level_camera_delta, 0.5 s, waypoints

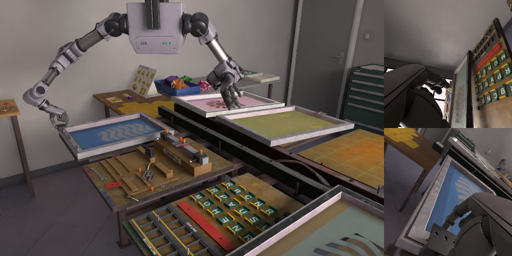R -744 606 1593, 7 100 0, 90 -6 43, 24, tips 15 19 124, 23 70 126, 5 45 63, -12 42 56, -28 40 50. L 188 386 1240, 48 74 -47, 45 26 86, 96, tips 15 12 123, 26 -105 124, 5 -106 125, -16 -106 122, -40 -102 103. Base. Camera 668, 0 36 93, 100 0 0

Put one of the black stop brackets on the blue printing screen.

R499511499501500497486t501508499i499491498m500500500r500500500l501499501 L500500500 B500500500
